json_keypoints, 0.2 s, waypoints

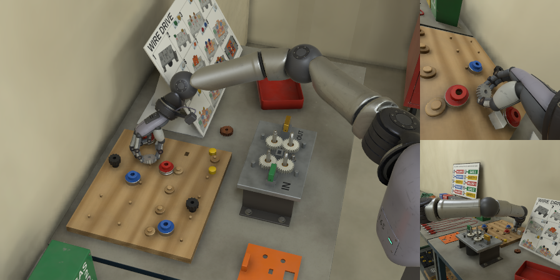R 560 -410 36, 4 32 -95, 99 8 7, 26, tips 12 20 104, 20 58 105, 5 58 105, -8 34 51. Base. Camera 575 604 1075, -12 -71 -70, -99 16 1
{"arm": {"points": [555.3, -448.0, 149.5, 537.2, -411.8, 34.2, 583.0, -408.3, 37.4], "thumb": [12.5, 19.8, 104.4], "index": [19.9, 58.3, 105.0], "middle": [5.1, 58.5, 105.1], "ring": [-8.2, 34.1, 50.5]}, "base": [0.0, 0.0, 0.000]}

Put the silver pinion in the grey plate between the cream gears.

{"arm": {"points": [554.8, -448.2, 150.5, 544.7, -411.5, 35.7, 575.7, -409.1, 38.0], "thumb": [13.5, 28.8, 102.4], "index": [18.9, 54.3, 104.0], "middle": [5.1, 53.0, 103.1], "ring": [-8.2, 34.1, 49.1]}, "base": [-0.1, 0.1, 0.000]}
